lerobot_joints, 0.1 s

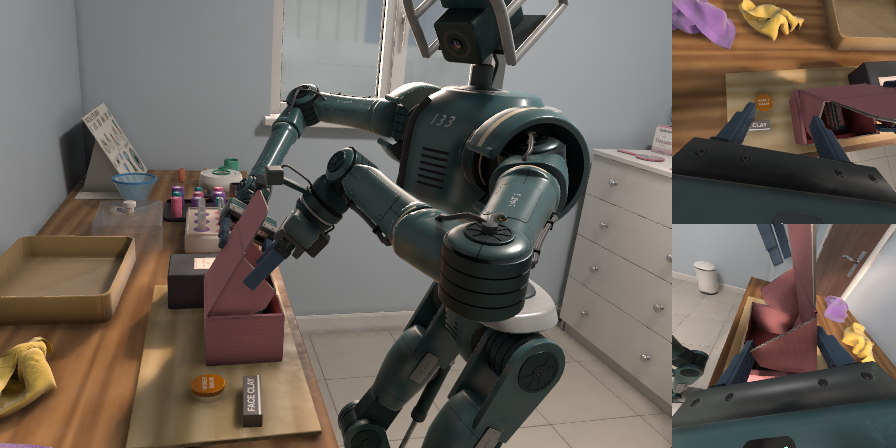R joints 95 54 -131 108 -154 -28 13, 432 -84 150, 17 94 -30, 87 0 49, 80. L joints 75 53 -79 137 -132 80 64, 430 134 203, 60 -18 -78, -33 -95 -3, 76. Torso joints 409. Base. Camera 534 935 545, -25 -92 -31, -97 24 7
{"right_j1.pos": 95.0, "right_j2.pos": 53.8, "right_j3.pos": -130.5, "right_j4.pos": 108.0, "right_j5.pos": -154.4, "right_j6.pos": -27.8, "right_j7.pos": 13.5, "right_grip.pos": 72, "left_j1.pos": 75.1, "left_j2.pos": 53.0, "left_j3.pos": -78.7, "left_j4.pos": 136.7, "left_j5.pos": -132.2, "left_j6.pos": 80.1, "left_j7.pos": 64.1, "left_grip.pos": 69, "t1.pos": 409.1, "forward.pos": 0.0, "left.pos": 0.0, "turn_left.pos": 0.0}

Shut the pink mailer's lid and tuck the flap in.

{"right_j1.pos": 95.2, "right_j2.pos": 53.6, "right_j3.pos": -130.7, "right_j4.pos": 108.1, "right_j5.pos": -154.6, "right_j6.pos": -27.7, "right_j7.pos": 13.5, "right_grip.pos": 67, "left_j1.pos": 77.3, "left_j2.pos": 56.9, "left_j3.pos": -76.7, "left_j4.pos": 132.0, "left_j5.pos": -122.2, "left_j6.pos": 71.5, "left_j7.pos": 47.5, "left_grip.pos": 69, "t1.pos": 409.1, "forward.pos": 0.0, "left.pos": 0.0, "turn_left.pos": 0.0}
